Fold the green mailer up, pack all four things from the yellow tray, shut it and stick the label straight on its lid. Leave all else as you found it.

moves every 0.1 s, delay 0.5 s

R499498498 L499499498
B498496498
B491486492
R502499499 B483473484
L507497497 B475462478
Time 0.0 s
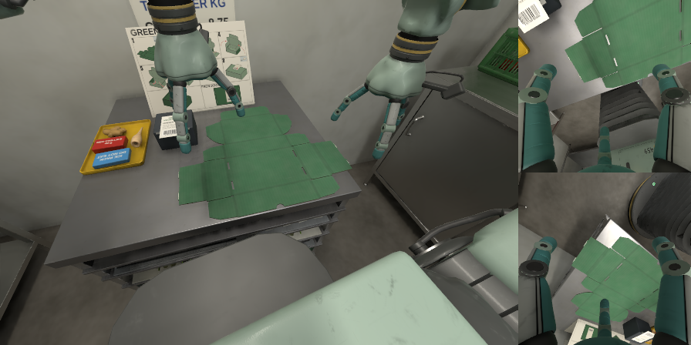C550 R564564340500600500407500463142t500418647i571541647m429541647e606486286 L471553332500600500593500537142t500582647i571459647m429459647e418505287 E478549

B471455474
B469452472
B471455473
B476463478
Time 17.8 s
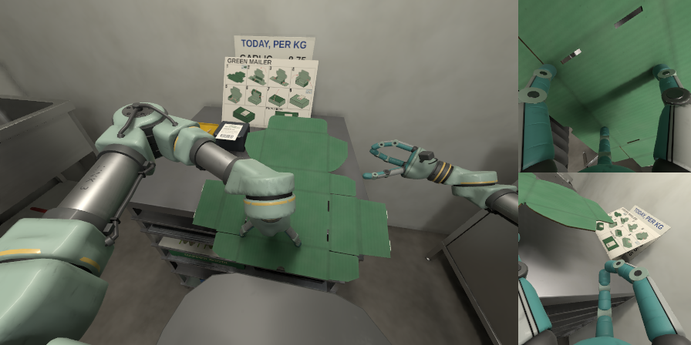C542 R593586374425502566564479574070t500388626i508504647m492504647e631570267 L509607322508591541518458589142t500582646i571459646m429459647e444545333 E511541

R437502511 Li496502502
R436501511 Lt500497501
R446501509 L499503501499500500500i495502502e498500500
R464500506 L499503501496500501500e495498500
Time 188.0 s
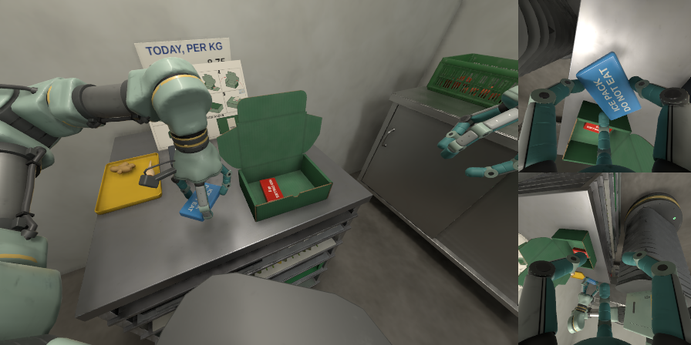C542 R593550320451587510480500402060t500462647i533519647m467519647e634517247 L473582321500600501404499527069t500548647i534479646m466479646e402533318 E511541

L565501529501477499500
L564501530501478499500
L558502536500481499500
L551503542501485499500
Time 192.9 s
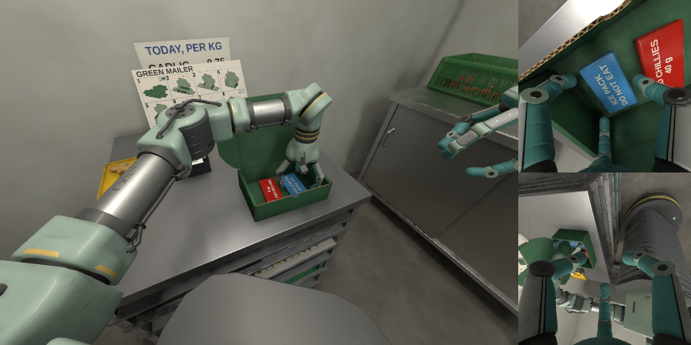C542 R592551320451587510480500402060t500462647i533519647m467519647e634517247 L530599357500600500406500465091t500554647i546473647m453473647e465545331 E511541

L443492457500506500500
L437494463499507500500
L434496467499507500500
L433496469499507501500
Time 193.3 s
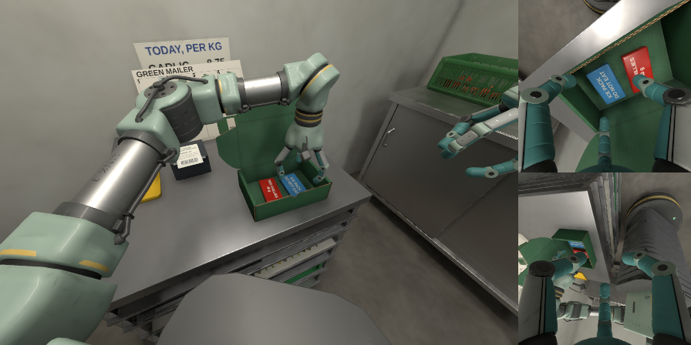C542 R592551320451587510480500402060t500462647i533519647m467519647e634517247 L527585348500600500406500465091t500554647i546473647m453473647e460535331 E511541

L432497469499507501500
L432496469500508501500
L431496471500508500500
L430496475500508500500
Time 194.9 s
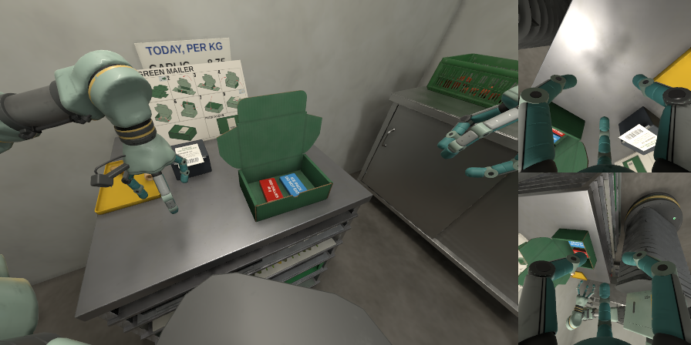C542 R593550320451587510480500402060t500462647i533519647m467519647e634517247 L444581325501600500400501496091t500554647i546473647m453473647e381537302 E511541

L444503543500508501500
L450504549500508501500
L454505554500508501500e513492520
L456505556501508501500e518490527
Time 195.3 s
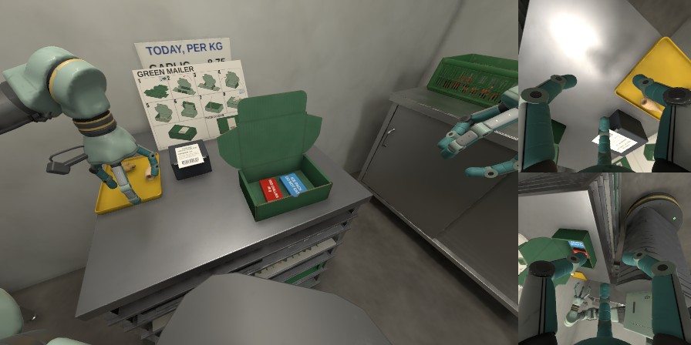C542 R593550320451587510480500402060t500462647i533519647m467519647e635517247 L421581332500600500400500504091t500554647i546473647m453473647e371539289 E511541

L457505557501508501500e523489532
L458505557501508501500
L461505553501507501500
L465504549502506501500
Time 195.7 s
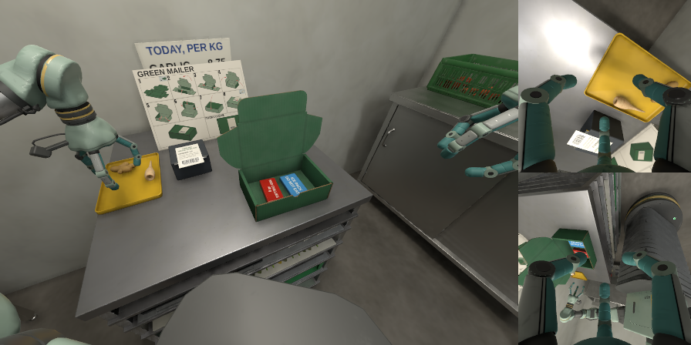C542 R593550320451587510480500402060t500462647i533519647m467519647e635517247 L404582346501600499401501513091t500554647i546473647m453473647e369540286 E511541

L472503540502505501500
L483501526
hold
L498499504
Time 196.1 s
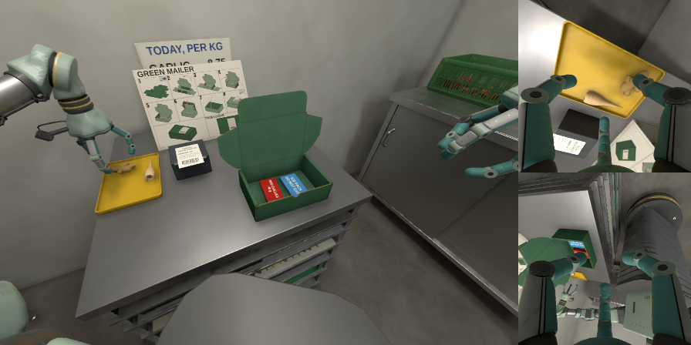C542 R593551320451587510480500402060t500462647i533519647m467519647e635517247 L389584364501600499402501521091t500554647i546473647m453473647e375537295 E511541

hold
hold
hold
hold
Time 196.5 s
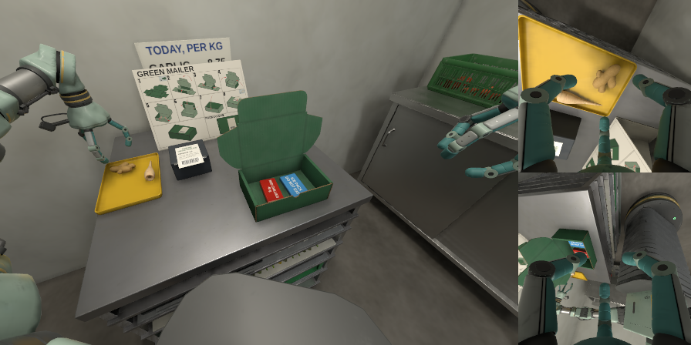C542 R593551320451587510480500402060t500462647i533519647m467519647e635517247 L380586376500600500403500526091t500554647i546473647m453473647e385536306 E511541

hold
L502498499
L503498499
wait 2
L501498498
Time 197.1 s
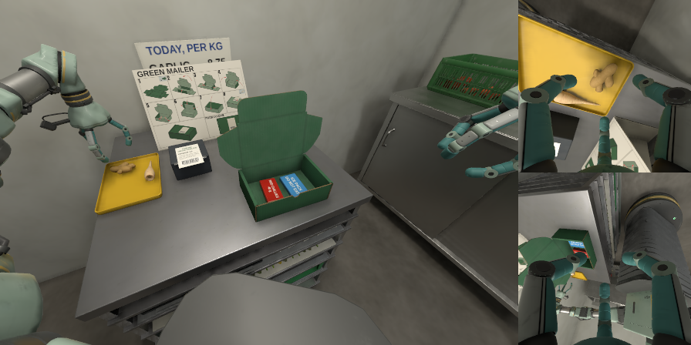C542 R593551320451587510480500402060t500462647i533519647m467519647e635517247 L380586377500600500403500526091t500554647i546473647m453473647e386536307 E511541

L501498498
hold
Li500501500m501500500
L500505499t500499500i498501500m502501500
L499516499t500495500i494504500m506504500
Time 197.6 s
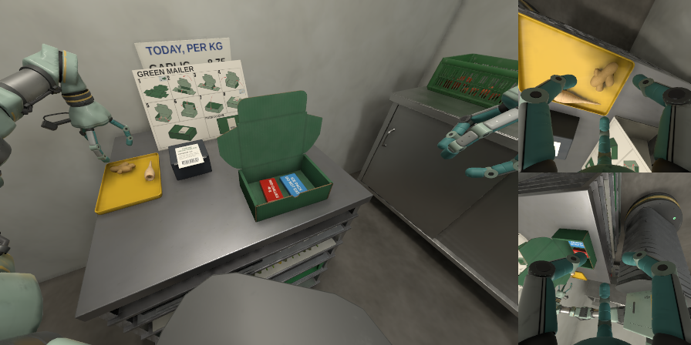C542 R593551320451587510480500402060t500462647i533519647m467519647e635517247 L381586377500600500403500526091t500554647i546473647m453473647e386536307 E511541

L499526499t500496500i497502500m503502500
L499531498t500497500i496502500m504503500
L499531498i501500500m499500500
L500529498m499500500
L500528499m499499500
L500527498
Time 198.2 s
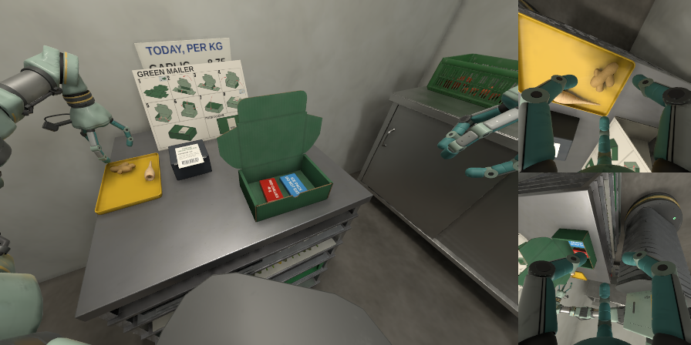C542 R593551320451587510480500402060t500462647i533519647m467519647e635517247 L381587377500600500403500526088t500553647i544474647m455474647e386537307 E511541

L500521499
hold
hold
hold
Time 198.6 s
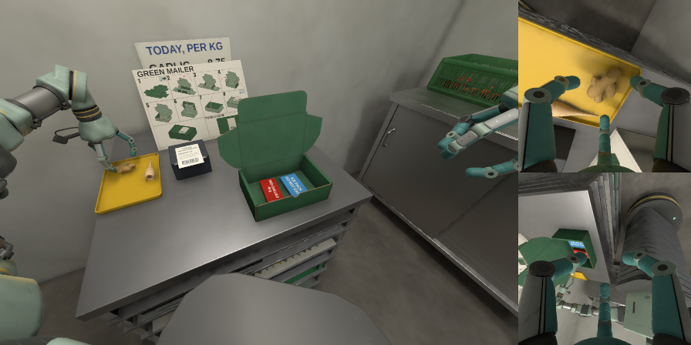C542 R593551320451587510480500402060t500462647i533519647m467519647e635517247 L380598377500600500403500526082t500550647i542476647m457476647e384542306 E511541

hold
Lt500495500i496502500m504503500
hold
Lt500495500i496502500m504503500
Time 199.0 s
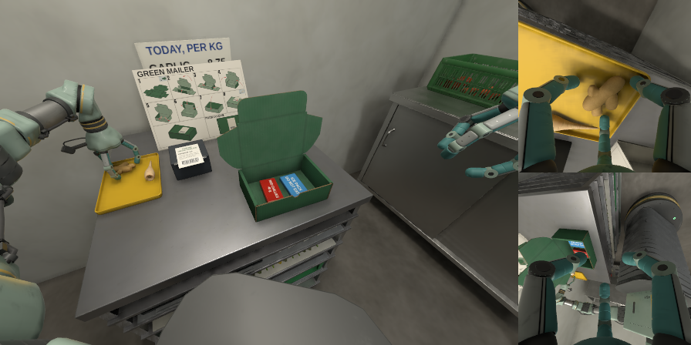C542 R593551320451587510480500402060t500462647i533519647m467519647e635517247 L380605377500600500403500526083t500550647i543476647m457475647e384546306 E511541

Lt500495500i495502500m504502500
Lt500495500i495502500m505502500
Lt500495500i496502500m505502500
Lt500495500i496503500m505503500
Lt500495500i496503500m504503500
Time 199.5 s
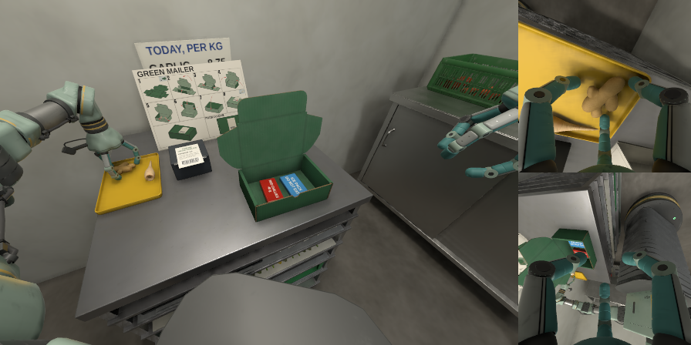C542 R593551320451587510480500402060t500462647i533519647m467519647e635517247 L380606377500600500403500526077t500546647i541477647m460477647e384546306 E511541

Lt500495500i496503500m505503500
Lt500495500i495503500m505503500
Lt500494500i498501500m505503500
Lt500500499i499500500m505503500
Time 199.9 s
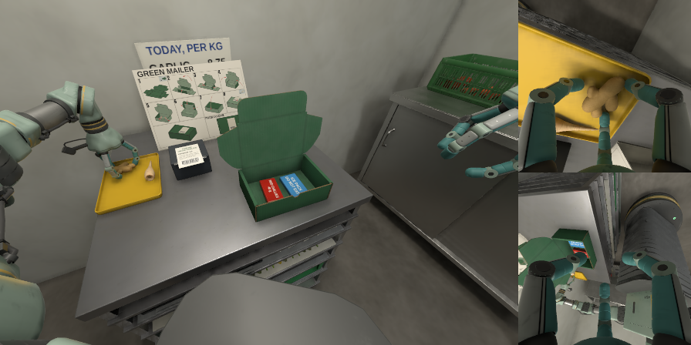C542 R593551320451587510480500402060t500462647i533519647m467519647e635517247 L380606377500600500403500526066t500541647i536479647m464479647e384546306 E511541

Lm505503500
Lt500502500m505502500
Lm503501499
Lt500496500i494503499m506502498
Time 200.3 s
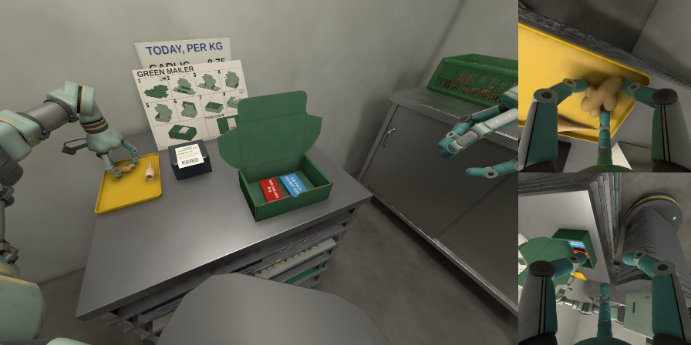C542 R593551320451587510480500402060t500462647i533519647m467519647e635517247 L380606377500600500403500526056t500535647i533481647m469482647e384546306 E511541

Lt500492498i489506497m510505496
Lt500490497i485508495m513507495
hold
hold
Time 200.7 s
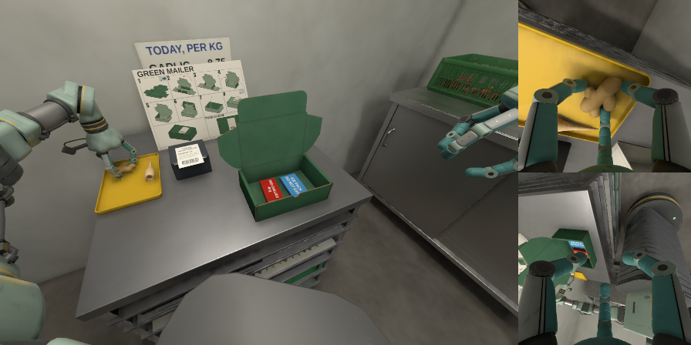C542 R593551320451587510480500402060t500462647i533519647m467519647e635517247 L380606377500600500403500526053t500535646i533481647m473485647e384546306 E511541

hold
hold
hold
hold
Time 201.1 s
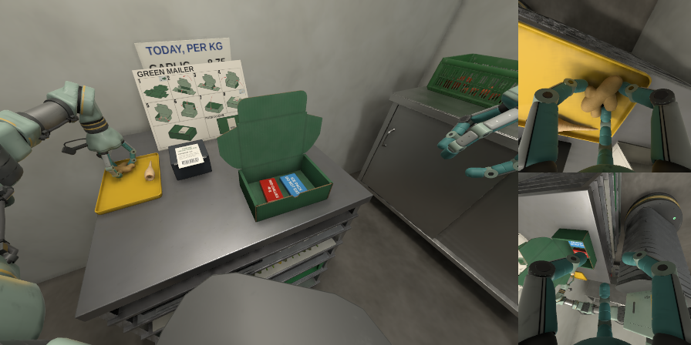C542 R593551320451587510480500402060t500462647i533519647m467519647e635517247 L380606377500600500403500526046t500530645i532483647m476489646e384546306 E511541

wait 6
L501497498
L501491498
L501482498
L500471499
L500461499
L501454499
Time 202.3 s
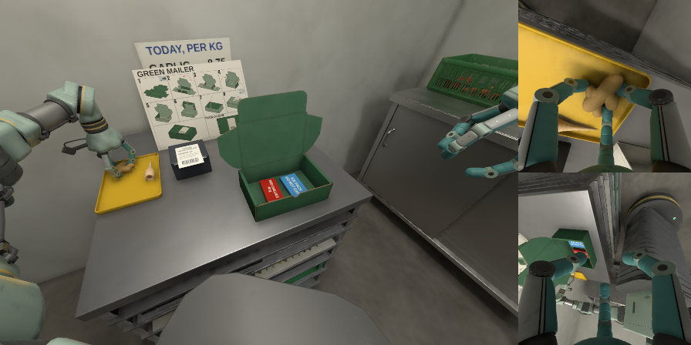C542 R593551320451587510480500402060t500462647i533519647m467519647e635517247 L380606377500600500403500526043t500527645i532483646m477492645e384546306 E511541

L501454498
L501467498
L501481498
hold
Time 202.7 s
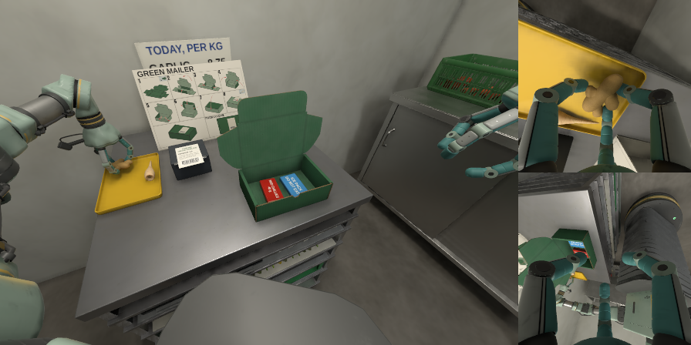C542 R593550320451587510480500402060t500462647i533519647m467519647e635517247 L380600377500600500403500526043t500527645i532483646m477492645e384544306 E511541

hold
hold
L511496484500498500500
L522494469500495500500
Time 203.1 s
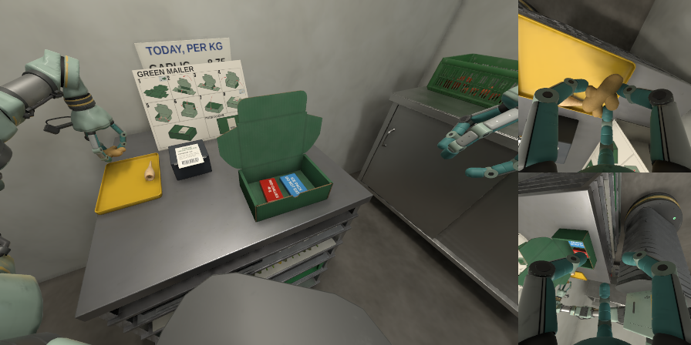C542 R593551320451587510480500402060t500462647i533519647m467519647e635517247 L380588377500600501403500526043t500527645i532483646m477492645e385537307 E511541

L532492455500492500500
L538490447500490500500
L542490442500489499500
L544490440500488499500
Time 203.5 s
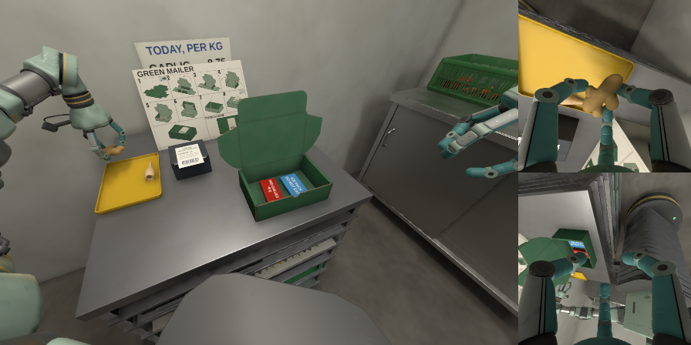C542 R593551320451587510480500402060t500462647i533519647m467519647e635517247 L380587377500600500403500526043t500527645i532483646m477492645e386537307 E511541

L545490440499488499500
L546490440499488499500
L548491443499488500500
L553492447499488500500
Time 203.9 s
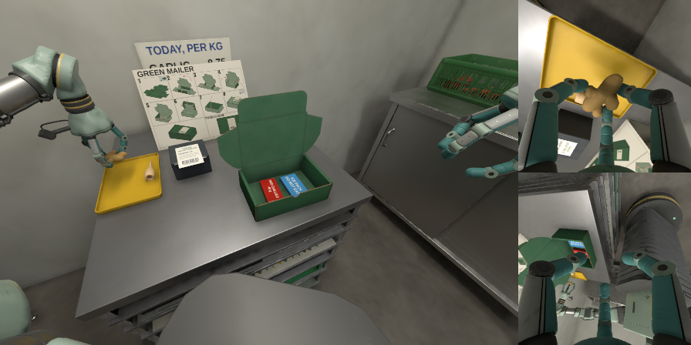C542 R593550320451587510480500402060t500462647i533519647m467519647e635517247 L390585364499600501402499518043t500527645i532483646m477492645e377538297 E511541

L559495455499487500500
L564497464499487499500e513493520
L569499471499488499500
L571499476499488499500
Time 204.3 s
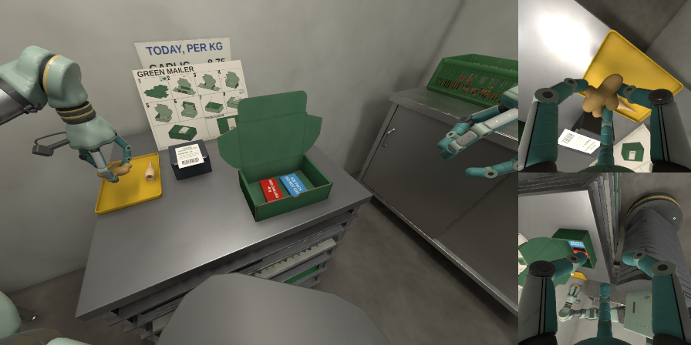C542 R593551320451587510480500402060t500462647i533519647m467519647e635517247 L404582345500600501400500505043t500527645i532483646m477492645e370540287 E511541

L573500477499488499500
L573500478499488499500
L573501479500488499500
L573501479500488499500
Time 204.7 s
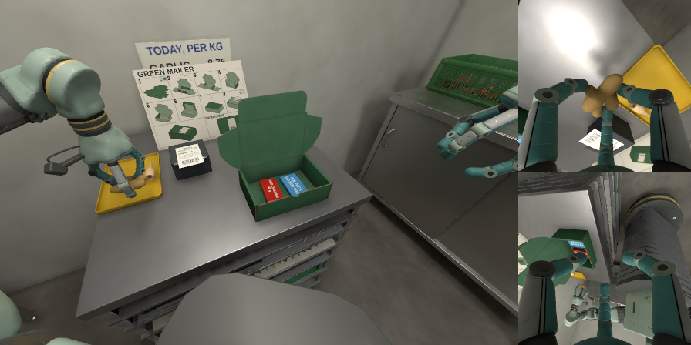C542 R593551320451587510480500402060t500462647i533519647m467519647e635517248 L423581332499600501400499491043t500527645i532483646m477492645e370540288 E511541

L573501483500488499500
L573501489499488499500e566497547
L572500498499488499500e569498542
L571500508500488499500e571501537
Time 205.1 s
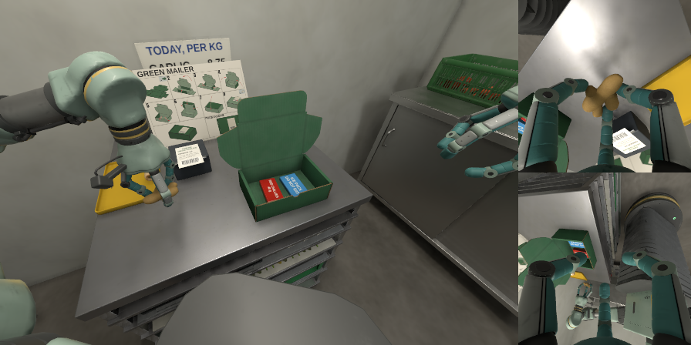C542 R593551320451587510480500402060t500462647i533519647m467519647e634517247 L446581325499600500403499478043t500527645i532483646m477492645e379537300 E511541

L570500517500488499500e573511533
L569501524500488499500e571517528
L568501527500488499500e571516522
L567501529500488499500e568512516
